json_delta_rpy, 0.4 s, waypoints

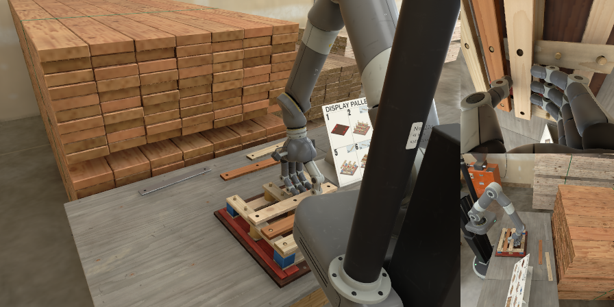R 436 6 86, -27 -9 -96, 91 31 -28, 34, tips 0 -60 178, 30 -3 167, 0 -3 167, -30 -3 167. Base. Camera -364 429 701, 85 -20 -48, -23 -97 0

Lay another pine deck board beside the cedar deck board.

{"arm": {"position": {"x": -0.4, "y": 1.1, "z": -1.2}, "rotation": {"roll": 0.0, "pitch": -0.1, "yaw": 0.0}, "grip": 0.12, "thumb": {"thumb_x": 0.0, "thumb_y": 17.3, "thumb_z": -0.2}, "index": {"index_x": 0.0, "index_y": -6.1, "index_z": -3.3}, "middle": {"middle_x": 0.0, "middle_y": -6.3, "middle_z": -3.6}, "ring": {"ring_x": 0.0, "ring_y": -6.1, "ring_z": -3.2}}, "base": {"forward": -0.2, "left": 0.0, "turn_left": 0.0}}
